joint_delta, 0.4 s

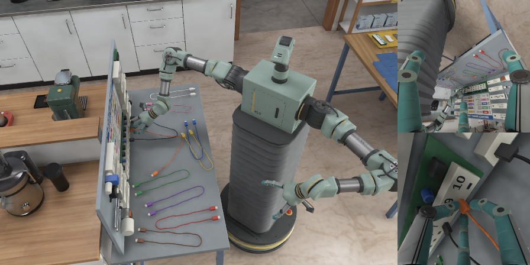R joints -28 94 -30 102 5 -51 -31, 350 -694 96, 56 -55 -63, -44 44 -78, 23, tips 0 -17 147, 19 10 146, -18 11 147. L joints 95 71 -96 122 -88 77 52, 383 229 286, -2 -53 -85, 88 39 -27, 142, tips 0 82 147, 71 -41 147, -71 -41 147. Torso joints 481. Base. Camera 1120 437 1491, -51 -43 -74, -61 79 -4

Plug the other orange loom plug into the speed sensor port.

R481594441639459392647501t500500500i500500500m500500500 L498500499500499498500500 T502 B500500500
